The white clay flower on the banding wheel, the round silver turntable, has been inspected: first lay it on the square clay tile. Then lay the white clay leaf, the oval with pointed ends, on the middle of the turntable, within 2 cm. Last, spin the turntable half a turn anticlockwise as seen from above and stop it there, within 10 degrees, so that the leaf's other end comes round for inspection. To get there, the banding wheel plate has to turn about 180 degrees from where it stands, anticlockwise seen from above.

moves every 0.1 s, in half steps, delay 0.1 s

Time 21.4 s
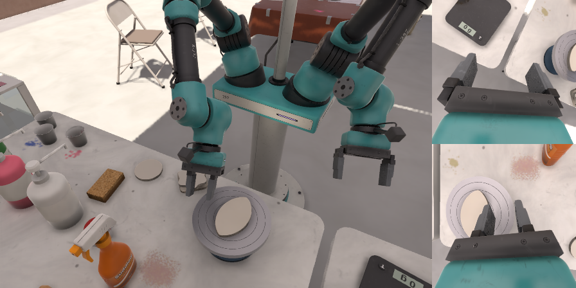C542 R489632353484575436403500524044 L583625355483569429402496520094

R511454541500500500540
R510458540502500499536
R508468530
R505480520
R502492508
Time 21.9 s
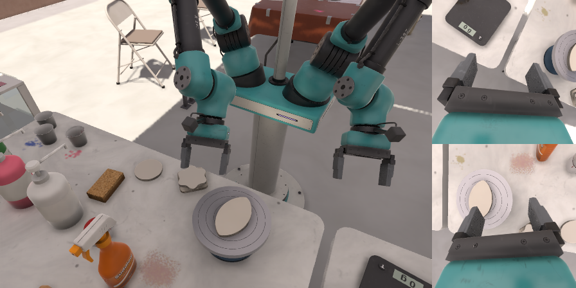C542 R491620363484576436403500524094 L583625355483569429402496520094

hold
R500500500
hold
hold
hold
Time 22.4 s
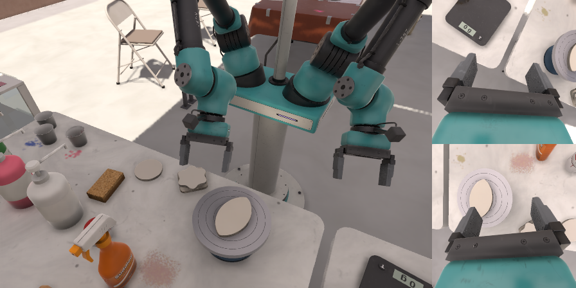C542 R491620363485576437403500524094 L583625355483569429402497520094

hold
hold
hold
hold
hold
